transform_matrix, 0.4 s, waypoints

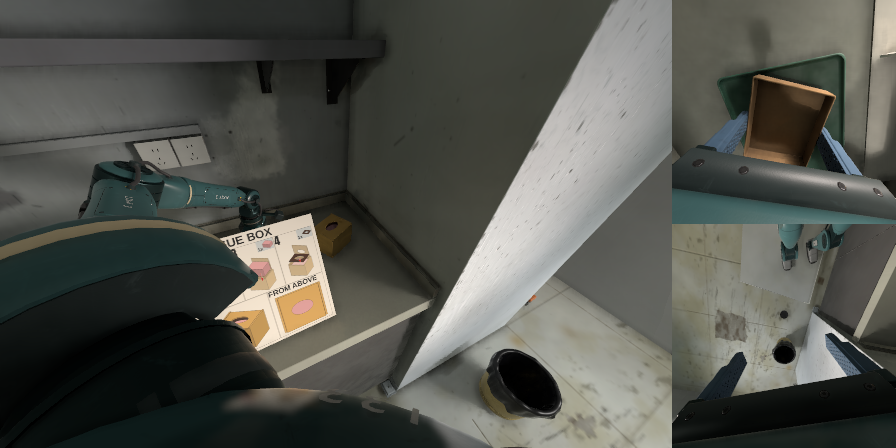R 346 -231 1213, 0 0 -100, 0 100 0, 110. L 342 628 879, -1 0 -100, -75 -66 0, 90. Base. Head 41 39. Camera 94 57 1445, 58 51 -63, 66 -75 0
right matrix: -1.000 0.000 0.000 0.346 0.000 1.000 0.000 -0.231 0.000 0.000 -1.000 1.213; gripper: 0.110
left matrix: 0.659 -0.752 -0.006 0.342 -0.752 -0.659 0.001 0.628 -0.005 0.004 -1.000 0.879; gripper: 0.090
base: 0.000 0.000 0.000
head: 0.719 0.681

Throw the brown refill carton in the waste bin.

right matrix: -1.000 0.000 -0.001 0.346 0.000 1.000 0.000 -0.232 0.001 0.000 -1.000 1.213
left matrix: 0.533 -0.846 -0.004 0.385 -0.846 -0.533 0.003 0.595 -0.004 0.002 -1.000 0.937; gripper: 0.086
base: 0.001 0.000 0.000
